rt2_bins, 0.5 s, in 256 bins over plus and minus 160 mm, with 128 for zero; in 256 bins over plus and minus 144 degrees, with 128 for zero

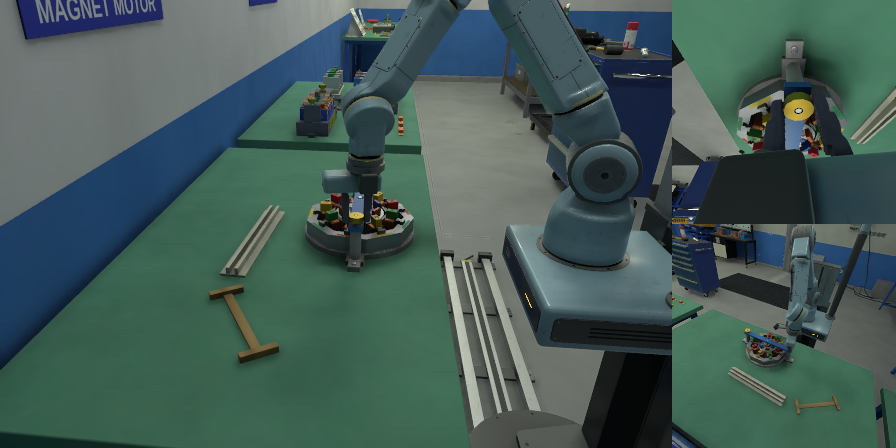R 486 44 103, 0 0 -100, 98 22 0, 28. Base. Camera 450 920 498, 9 -90 -43, -99 -10 1

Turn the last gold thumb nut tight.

0 131 138 128 128 128 79 255 128 128 128
